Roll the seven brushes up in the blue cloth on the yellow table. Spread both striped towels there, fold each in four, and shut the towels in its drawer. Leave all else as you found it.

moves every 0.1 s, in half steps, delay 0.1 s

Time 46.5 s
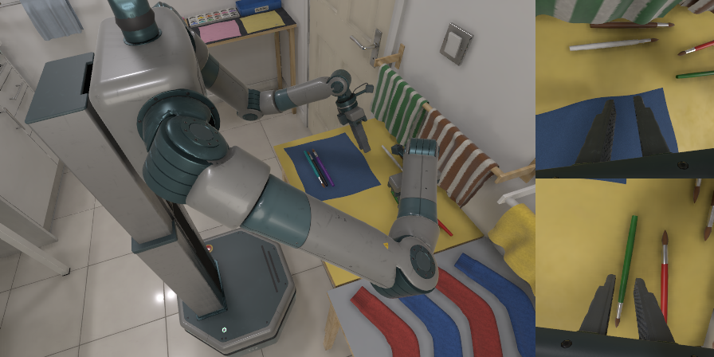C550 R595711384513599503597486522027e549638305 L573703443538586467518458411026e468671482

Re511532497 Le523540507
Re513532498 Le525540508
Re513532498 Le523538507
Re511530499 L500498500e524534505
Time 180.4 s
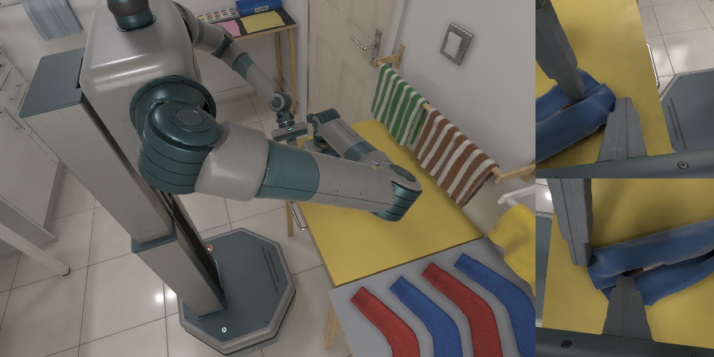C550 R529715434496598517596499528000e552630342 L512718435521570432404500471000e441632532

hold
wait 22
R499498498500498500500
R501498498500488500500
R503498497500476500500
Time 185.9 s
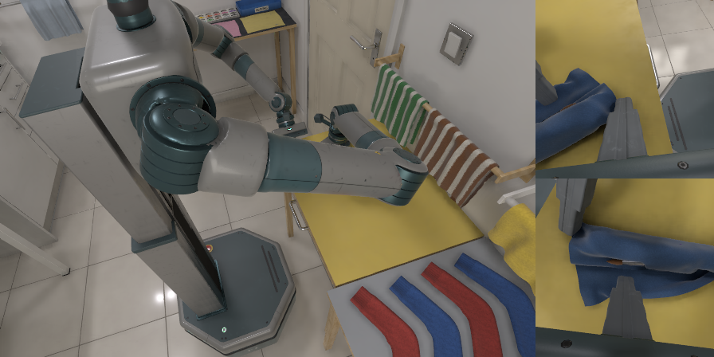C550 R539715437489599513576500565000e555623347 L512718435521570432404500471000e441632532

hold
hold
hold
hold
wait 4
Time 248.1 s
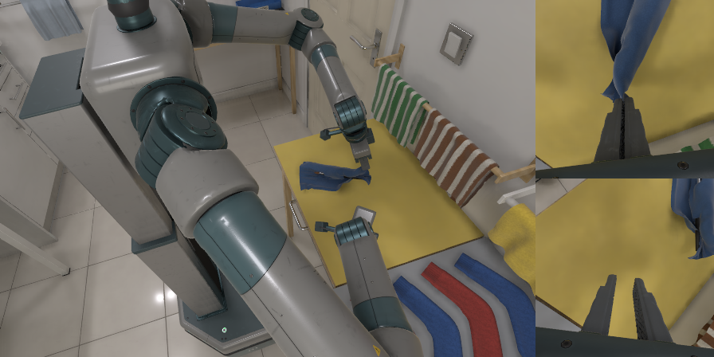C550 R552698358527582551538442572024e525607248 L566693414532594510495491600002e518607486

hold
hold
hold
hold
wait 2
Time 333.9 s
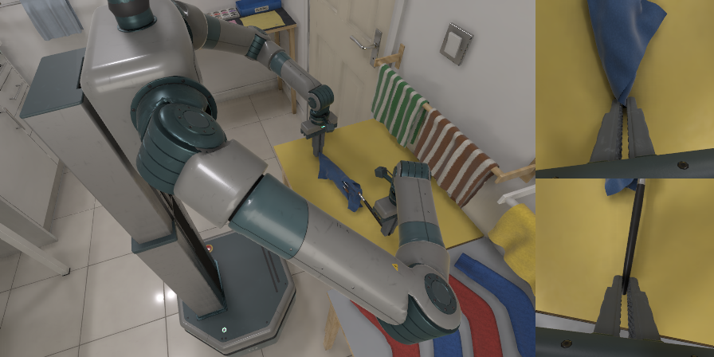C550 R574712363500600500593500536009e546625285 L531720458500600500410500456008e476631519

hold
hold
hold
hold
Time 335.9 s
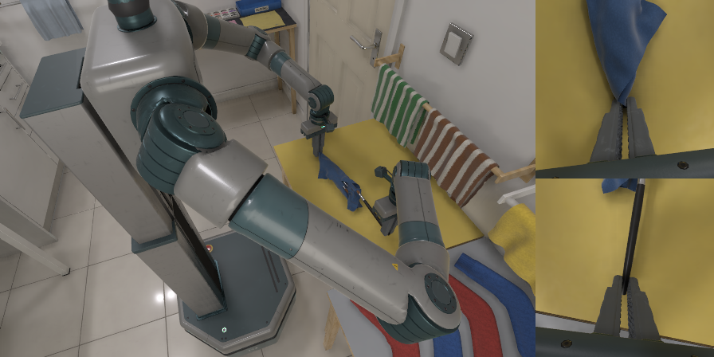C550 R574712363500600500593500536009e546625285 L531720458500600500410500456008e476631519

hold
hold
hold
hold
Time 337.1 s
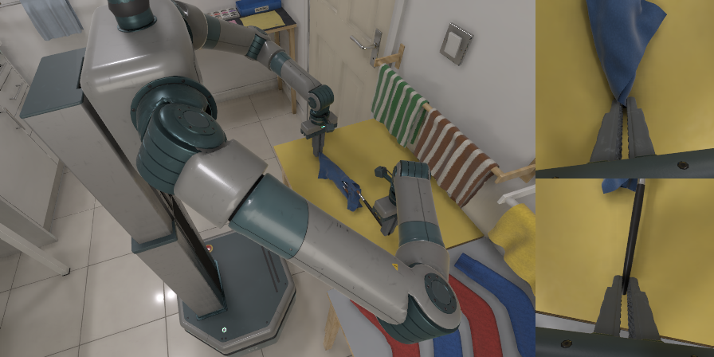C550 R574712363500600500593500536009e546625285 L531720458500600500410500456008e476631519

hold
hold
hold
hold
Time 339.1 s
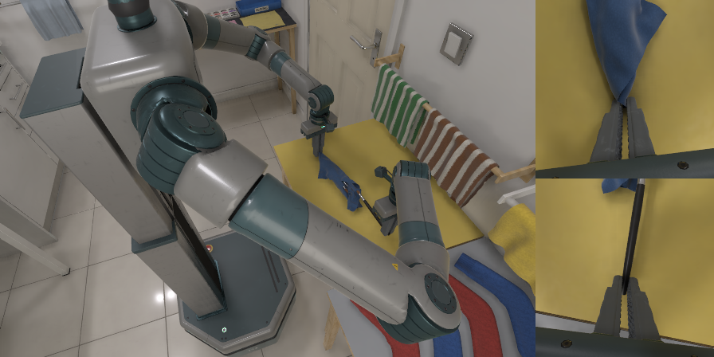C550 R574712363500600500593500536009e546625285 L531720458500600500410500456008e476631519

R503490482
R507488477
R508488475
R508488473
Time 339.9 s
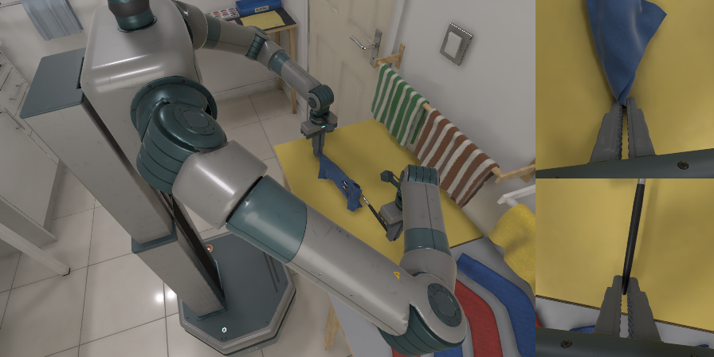C550 R576709357500600500593500535009e545622281 L531720458500600500410500456008e476631519

hold
hold
hold
hold
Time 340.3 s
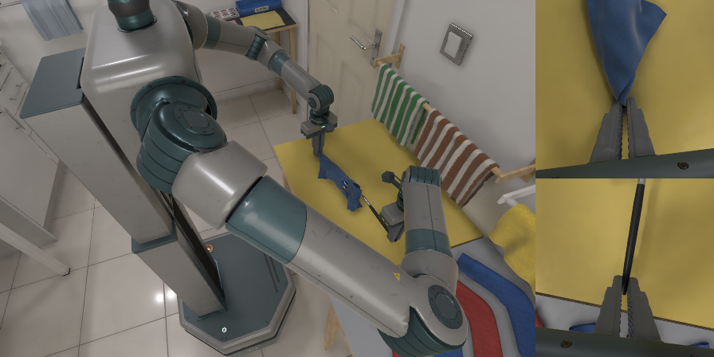C550 R577709356500600500593500536009e545622280 L531720458500600500410500456008e476631519

hold
hold
hold
hold
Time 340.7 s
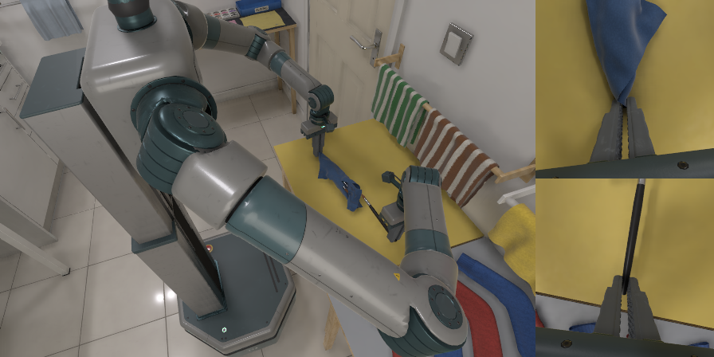C550 R577709356500600500593500536009e545622280 L531720458500600500410500456008e476631519

hold
hold
hold
hold
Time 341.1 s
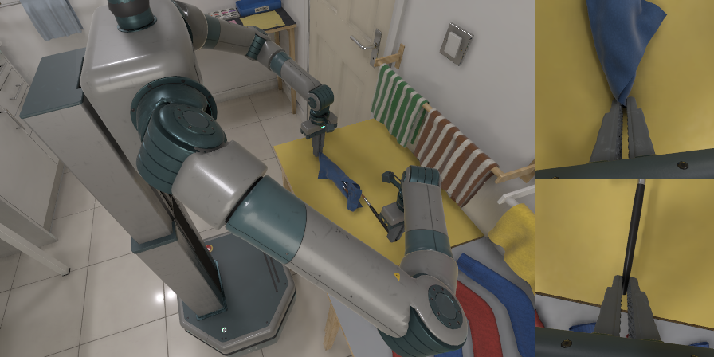C550 R577709356500600500593500536009e545622280 L531720458500600500410500456008e476631519

R490500493500502500500
R479502487
R467506479500504500500e488496478
R456508472500504500500
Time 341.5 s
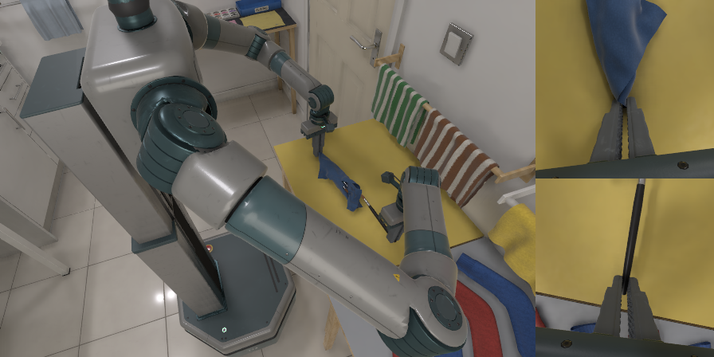C550 R575709355500600500594500535009e544622278 L531720458500600500410500456008e476631519

R449510468500506500500
R443512466
R440512463500506500500
R440512463
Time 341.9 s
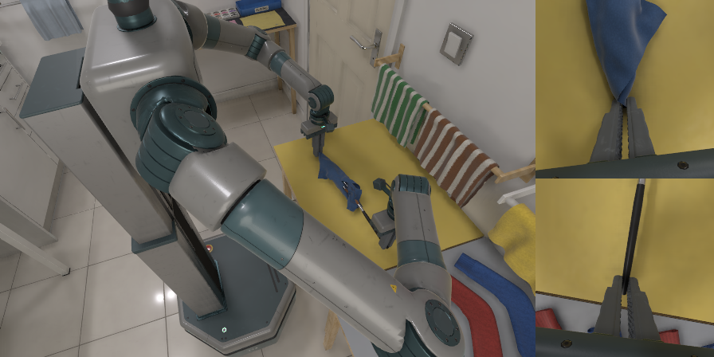C550 R568711351500600500595500532009e540622272 L531720458500600500410500456008e476631519

R442514464500506500500
R449516468
R456520474500504500500
R468522482500504500500
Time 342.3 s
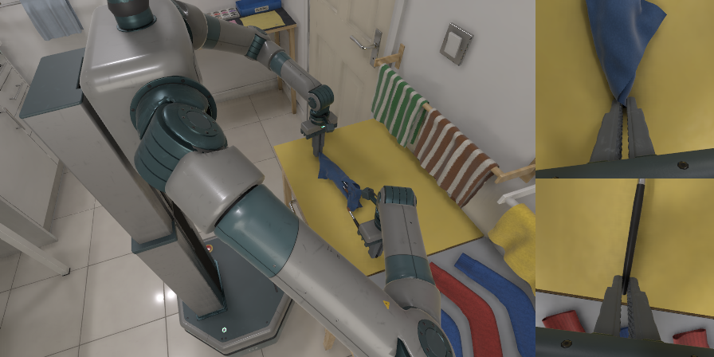C550 R560713345500600500595500530009e536622268 L531720458500600500410500456008e476631519

R479520487
R489516495
R494514498
R496514499
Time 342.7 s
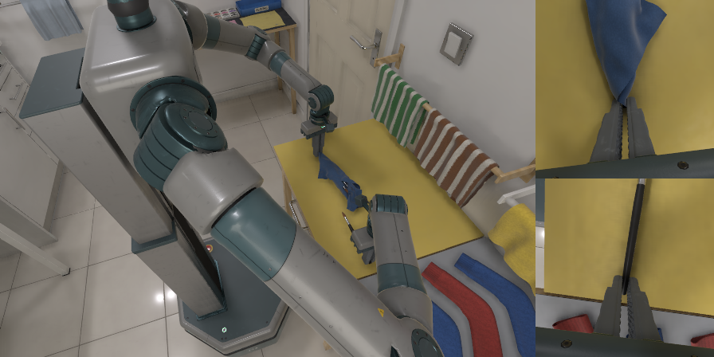C550 R556717343500600500596500528009e534623265 L531720458500600500410500456008e476631519

R498514499
R498512499500500500513
hold
hold
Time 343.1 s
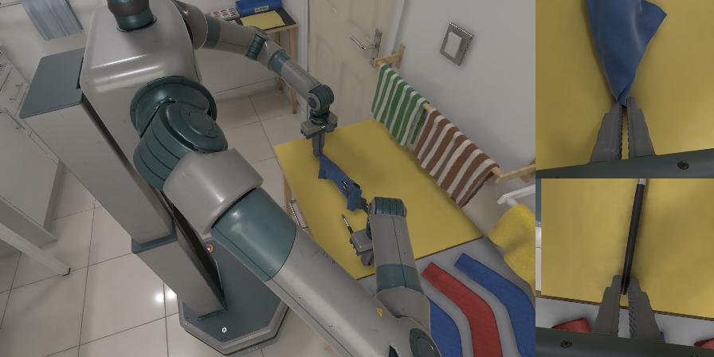C550 R556719343500600500596500528022e533624266 L531720458500600500410500456008e476631519

hold
hold
hold
hold
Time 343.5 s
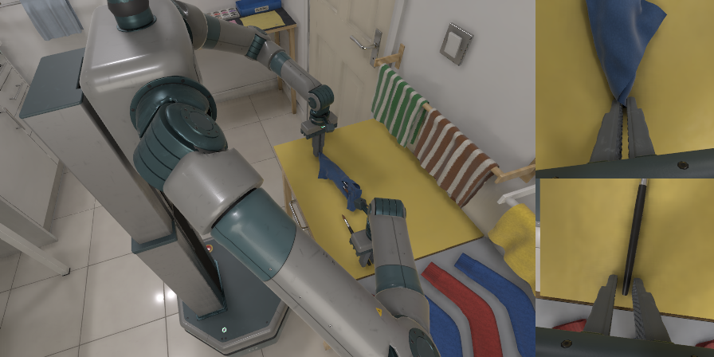C550 R556720343500600500596500528022e533624266 L531720458500600500410500456008e476631519

hold
hold
hold
hold
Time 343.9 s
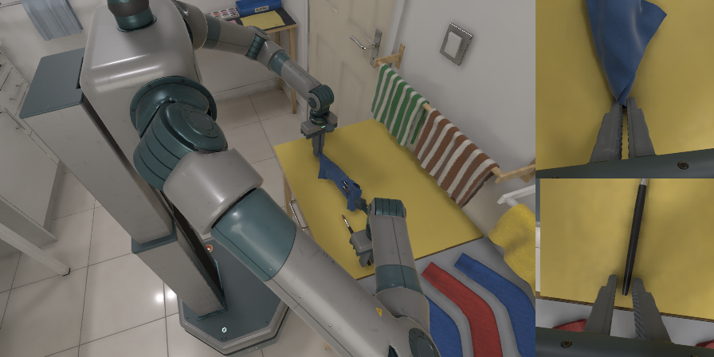C550 R556720343500600500596500528022e533624266 L531720458500600500410500456008e476631519

hold
hold
hold
R499484504
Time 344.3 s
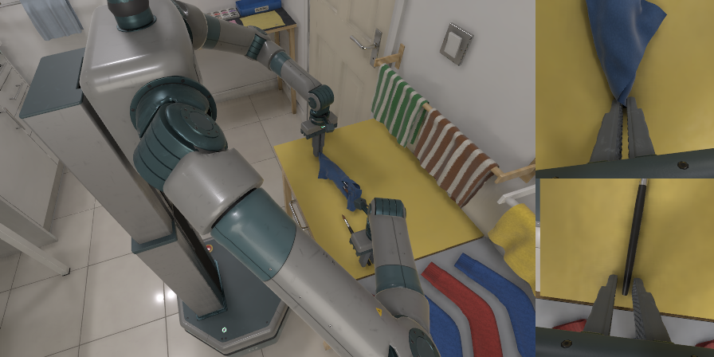C550 R556720343500600500596500528022e533624266 L531720458500600500410500456008e476631519

R498468508
R499450518
R499442531
R500438548
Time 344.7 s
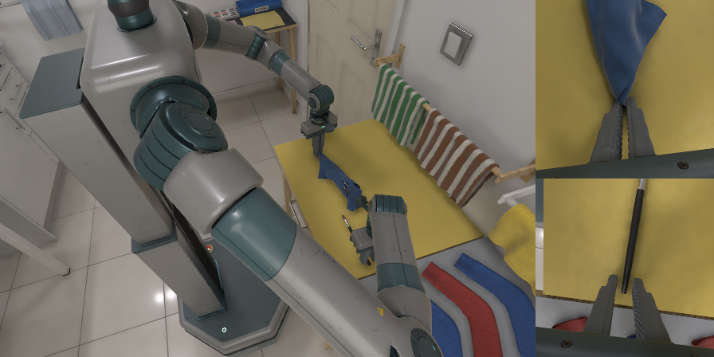C550 R556716344500600500596500528022e534623266 L531720458500600500410500456008e476631519

R499438565500500500509
R499442579
R499446592500500500510
R499454600e551510586
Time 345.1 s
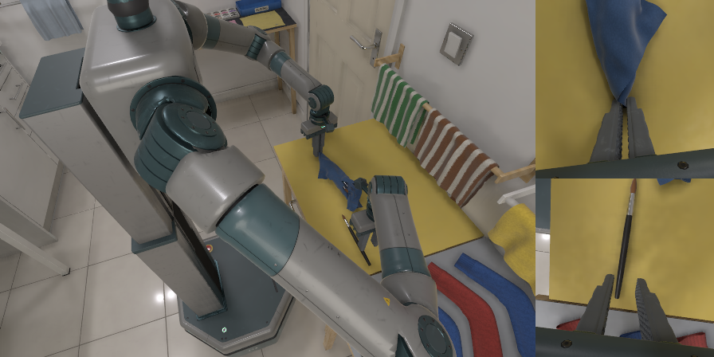C550 R556706354500600500596500528041e540623274 L531720458500600500410500456008e476631519

R497460606500500500509
R496466610
R496470610500500500509
R493476607
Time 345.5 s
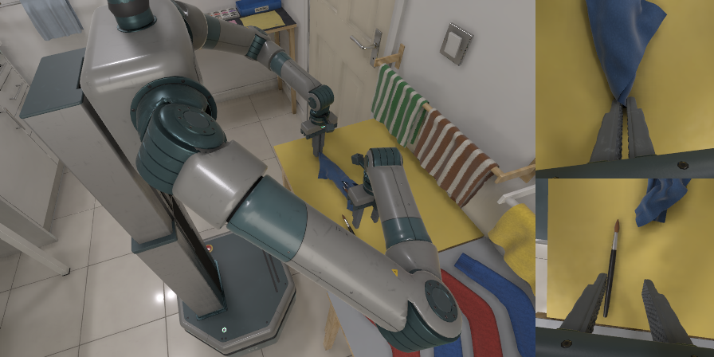C550 R556700368500600500596500528050e546625284 L531720458500600500410500456008e476631519

R492482602500500500507
R491488593
R489494584501500498504
R489498572
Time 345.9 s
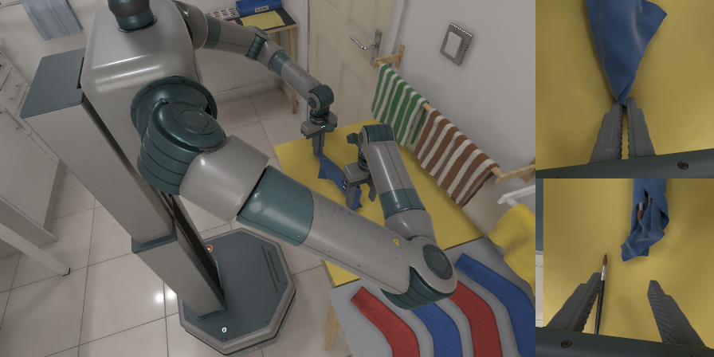C550 R555698385500600500596501528066e551627300 L531720458500600500410500456008e476631519

R488500559
R492500539
R494500521500500500500
hold
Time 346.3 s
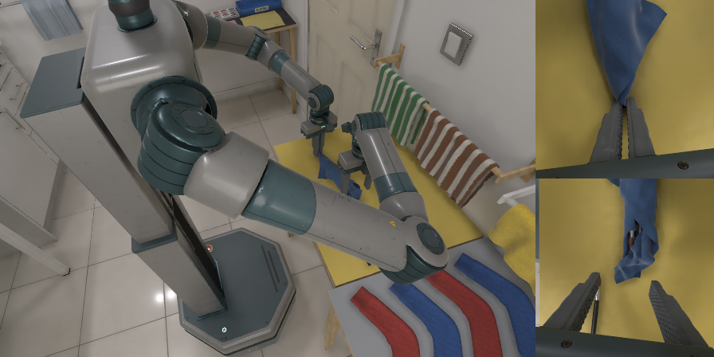C550 R554698395500600500596500528070e552629310 L531720458500600500410500456008e476631519

hold
hold
hold
hold
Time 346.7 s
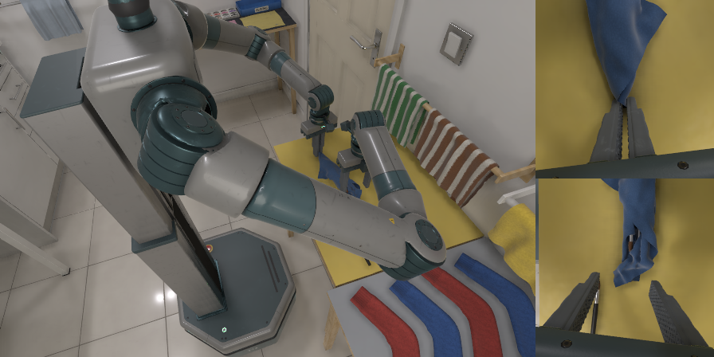C550 R554698396500600500596500528070e552630311 L531720458500600500410500456008e476631519

hold
hold
hold
hold
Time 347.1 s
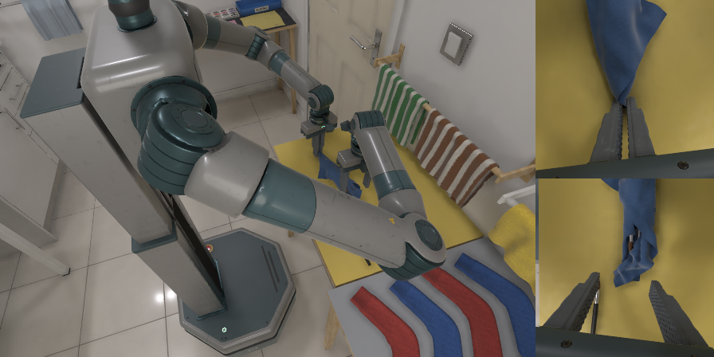C550 R553698396500600500596500528070e552630311 L531720458500600500410500456008e476631519

hold
hold
hold
hold
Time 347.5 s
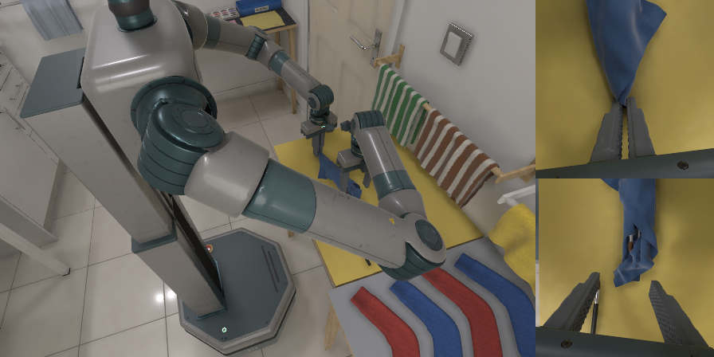C550 R553698396500600500596500528070e552630311 L531720458500600500410500456008e476631519

hold
hold
hold
hold
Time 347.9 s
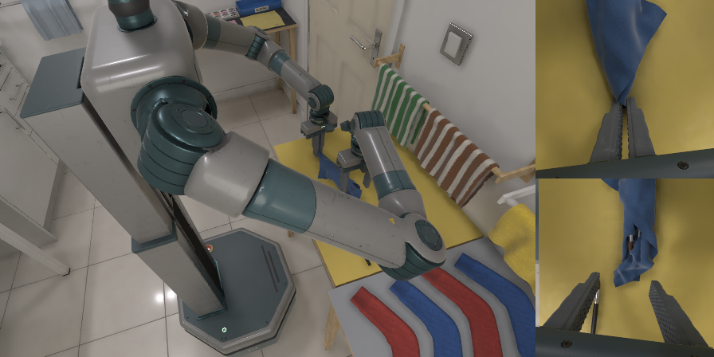C550 R553698396500600500596500528070e552630311 L531720458500600500410500456008e476631519

hold
hold
R499500498500502500503 L498498499502500501532
R499502496500506500497
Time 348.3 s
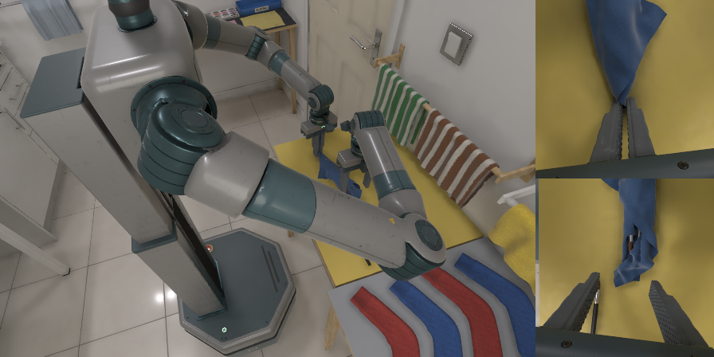C550 R553698396500600500596500528070e552630311 L531720458500600500410500456008e476631519

R500504494500510500500
R500506492500514500500
R499506489500516500500
R499508489500518500495 L501496498
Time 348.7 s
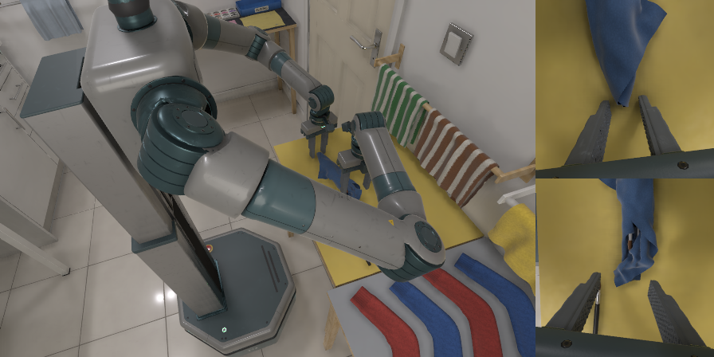C550 R554698395500600500597500524067e552630311 L531720458500600501410500456040e476631519

R497508489500520500500 L498490499500494500500
R497510489500520500497 L498480499500488500500
R497510489501522498500 L496470499500480500500
R500512487501524498497 L495462496501474498500
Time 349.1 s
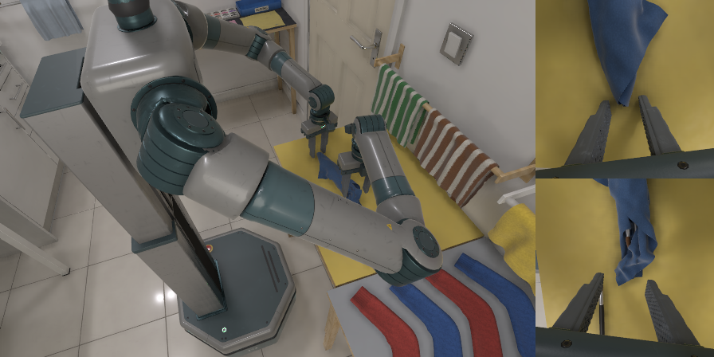C550 R554700394500600500599500514059e550632309 L531719458500600500411500454040e476630519

R500512487500524500500 L492456491500470500500
R500512485500526500497 L488452484500466500500
R498512485500526500500 L485454475500462500500
R498512485500526500497 L482456463500460500503
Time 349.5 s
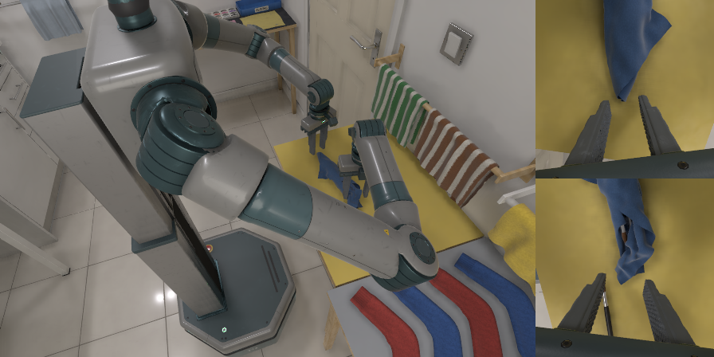C550 R554702392500600500600500501053e549634307 L531713457500600500419500442040e476630520

R498512487500524500500 L480464454500458500500
R500512487500524500500 L481470446500456500493
R500512487500524500500 L482480442500456500500
R500512487501524498495 L485486439500456500500
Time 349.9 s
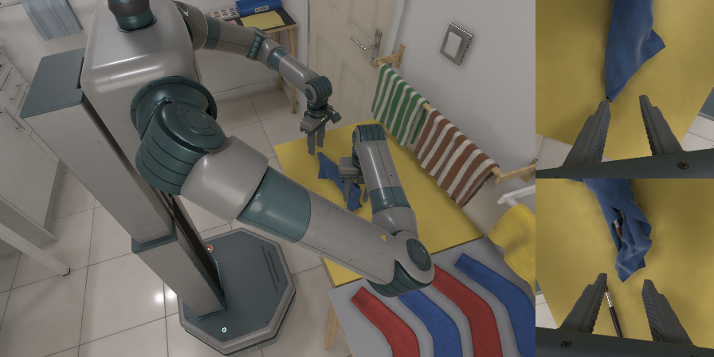C550 R554704390500600500599500488050e547636305 L528707451500600500434500425036e477631518

R499510489501522498500 L487494440500458500500
R497510489500520500500 L492498443500460500497
R497508491500518500500 L497506447500464500500
R498508491500516500497 L501508454500468500500
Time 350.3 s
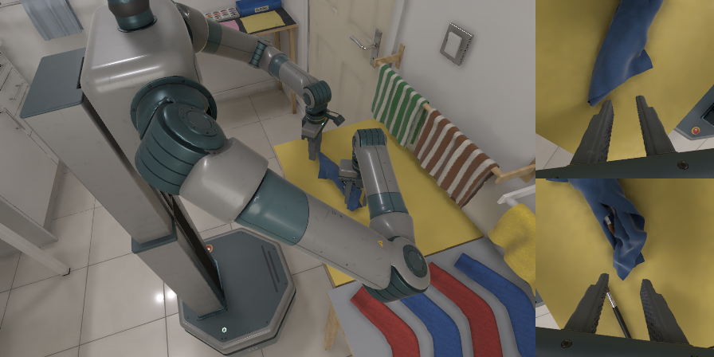C550 R554706388500600500597500475045e545637304 L526705442500600500453500412033e479637512

R500506492500514500507 L507510462500472500500
R500504494500512500500 L509510469500476500500
hold
L503504489
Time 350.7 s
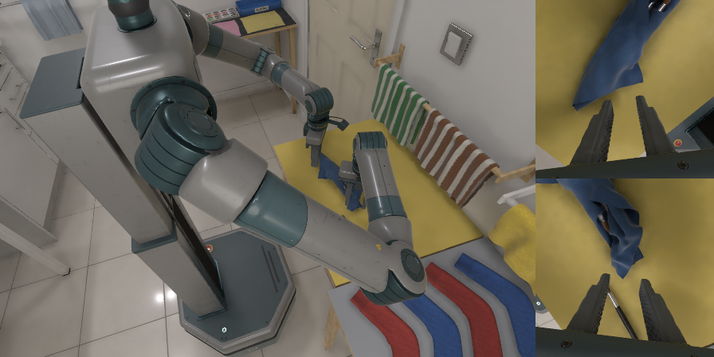C550 R554707387500600500595500468042e544638303 L527707436500600500468500405033e481641506

R499500498
hold
hold
hold
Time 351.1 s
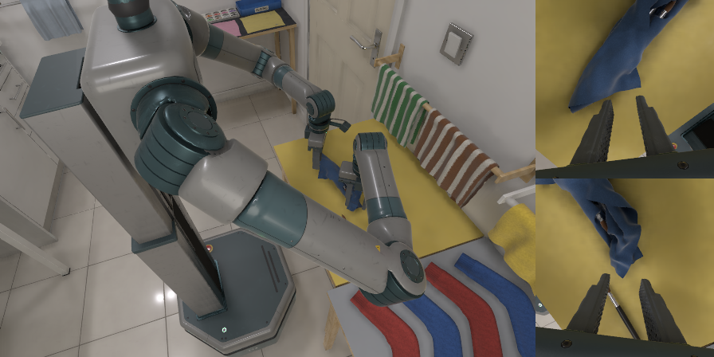C550 R554708386500600500594500466042e544639302 L528708434500600500471500404033e482642505

hold
hold
hold
hold
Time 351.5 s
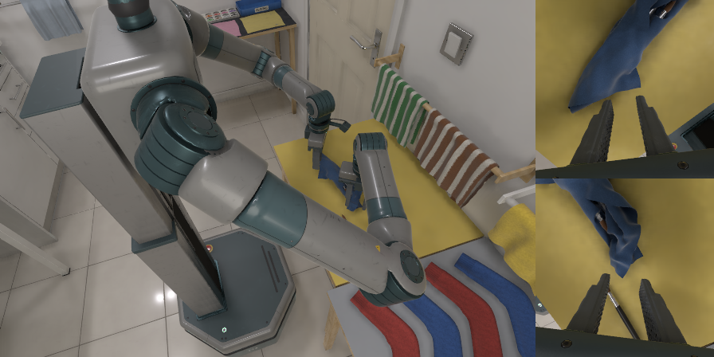C550 R554708386500600500594500466042e544639302 L528708434500600500471500404033e481642505

L498498501
hold
hold
hold
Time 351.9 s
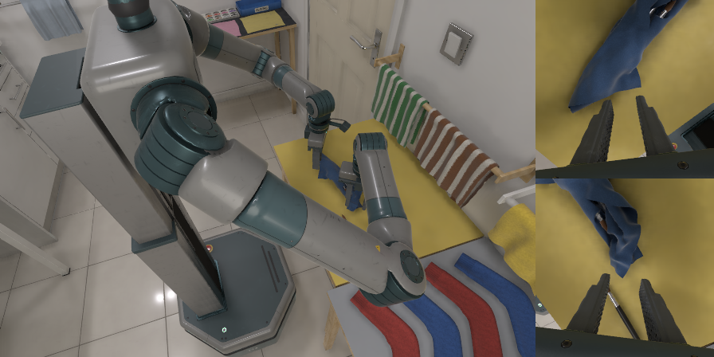C550 R554708386500600500594500466042e544639302 L528708434500600500471500404033e481642505

hold
hold
hold
hold
hold
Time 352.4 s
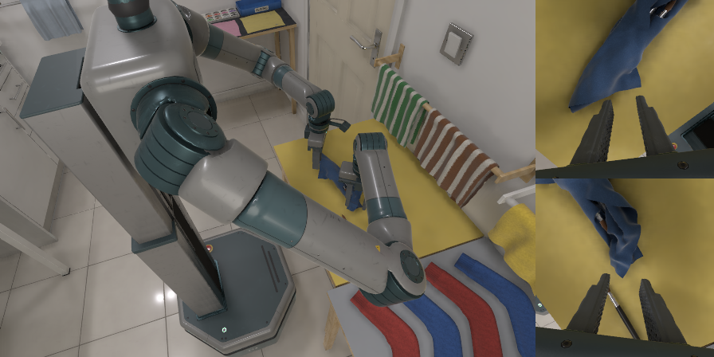C550 R554708386500600500594500466042e544639302 L528708434500600500471500404033e481642505

hold
hold
hold
hold
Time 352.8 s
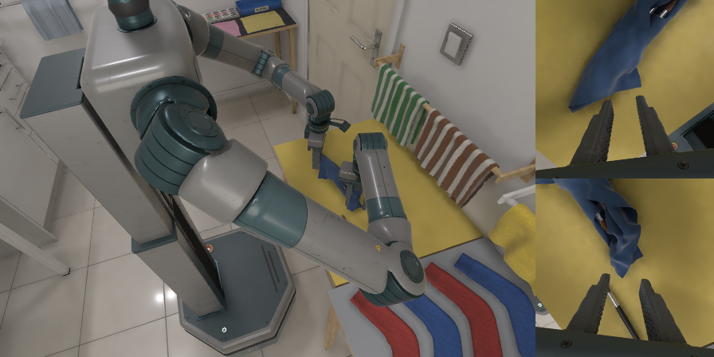C550 R554708386500600500594500466042e544639302 L528708434500600500471500404033e481642505

hold
hold
hold
hold
